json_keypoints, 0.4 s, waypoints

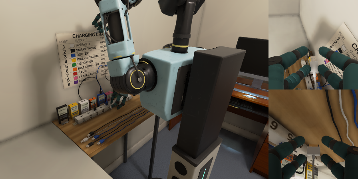R 402 63 69, 18 46 -87, -93 37 0, 27, tips 19 -22 131, 19 22 131, -19 21 131, -19 -22 131. L 414 147 513, 28 73 -62, 96 -19 21, 17, tips 18 17 131, 19 -17 131, -19 -12 130, -19 16 131. Base. Camera -322 557 579, 68 -60 -42, -65 -76 5
{"right": {"points": [379.9, 8.0, 173.5, 423.8, 54.5, 69.2, 379.7, 71.8, 69.2], "thumb": [18.6, -21.8, 130.8], "index": [18.6, 21.8, 131.1], "middle": [-18.6, 21.5, 130.7], "ring": [-18.6, -22.0, 130.7]}, "left": {"points": [380.9, 59.1, 587.4, 431.9, 143.5, 516.5, 396.0, 150.5, 508.8], "thumb": [18.5, 16.8, 131.1], "index": [18.6, -16.7, 131.1], "middle": [-18.6, -11.6, 129.9], "ring": [-18.6, 16.0, 131.4]}, "base": [0.0, 0.0, 0.000]}

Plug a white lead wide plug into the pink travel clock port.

{"right": {"points": [386.4, 22.4, 180.3, 425.6, 59.8, 70.6, 381.3, 76.8, 70.9], "index": [18.6, 21.7, 131.2], "middle": [-18.6, 21.6, 130.6], "ring": [-18.6, -22.1, 130.7]}, "left": {"points": [381.1, 59.6, 587.4, 432.1, 144.0, 516.5, 396.1, 150.9, 508.7], "thumb": [18.5, 16.9, 131.2], "index": [18.6, -17.0, 131.2], "middle": [-19.6, -1.5, 125.7], "ring": [-22.6, 5.9, 127.9]}, "base": [0.0, -0.1, 0.000]}
